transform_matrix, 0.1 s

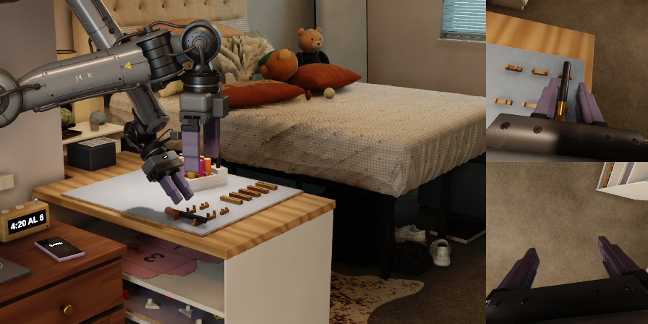R 500 7 1118, 0 0 -100, 0 100 0, 94. L 279 476 877, 66 -26 -70, -37 -93 0, 31. Base. Camera 928 -1193 1460, -27 93 -27, 96 28 0
right matrix: -1.000 0.000 0.000 0.500 0.000 1.000 0.000 0.007 0.000 0.000 -1.000 1.118; gripper: 0.094
left matrix: 0.655 -0.367 0.660 0.279 -0.258 -0.930 -0.260 0.476 0.710 0.000 -0.704 0.877; gripper: 0.031
base: 0.000 0.000 0.000

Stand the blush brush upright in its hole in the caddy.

left matrix: 0.663 -0.358 0.657 0.279 -0.254 -0.934 -0.253 0.477 0.704 0.001 -0.710 0.861
